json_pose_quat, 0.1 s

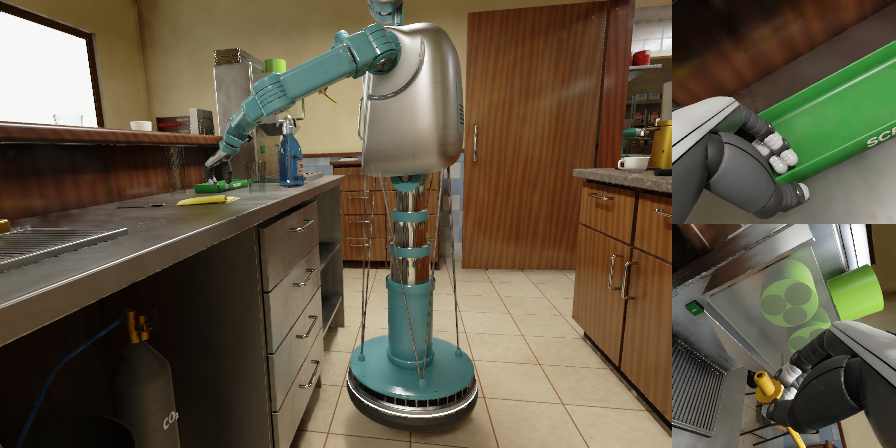R 443 -273 1288, 17 -41 -90, 96 -12 24, 4, tips 15 36 125, 21 55 126, 4 56 126. L 616 217 925, 4 -25 -97, -96 -29 3, 20, tips 15 -29 124, 21 -64 125, 7 -65 125. Base. Camera -296 1326 1026, 39 -90 -18, -92 -39 -4
{"right": {"position": [0.443, -0.273, 1.288], "rotation": [0.216, 0.746, 0.626, -0.068], "gripper": 0.004, "thumb": [0.015, 0.036, 0.125], "index": [0.021, 0.055, 0.126], "middle": [0.004, 0.056, 0.126]}, "left": {"position": [0.616, 0.217, 0.925], "rotation": [0.087, 0.797, -0.591, 0.090], "gripper": 0.020, "thumb": [0.015, -0.029, 0.124], "index": [0.021, -0.064, 0.125], "middle": [0.007, -0.065, 0.125]}, "base": [0.000, 0.000, 0.000]}

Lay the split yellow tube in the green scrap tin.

{"right": {"gripper": 0.000, "thumb": [0.015, 0.040, 0.124], "index": [0.021, 0.052, 0.124], "middle": [0.004, 0.055, 0.125]}, "left": {"gripper": 0.022, "thumb": [0.015, -0.028, 0.124], "index": [0.021, -0.065, 0.125], "middle": [0.004, -0.065, 0.125]}}
